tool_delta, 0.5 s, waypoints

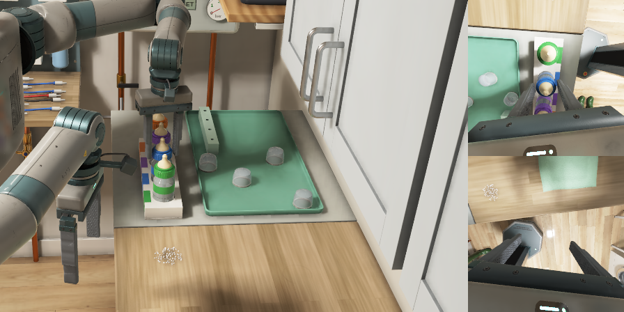R -213 869 1094, 0 100 0, -12 0 -99, 128. L -106 937 1598, 0 100 0, -93 0 -35, 58. Base. Camera 1052, 4 51 86, 100 -8 0

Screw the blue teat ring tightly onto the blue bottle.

R500500500 L500500500500500428500 B500500500
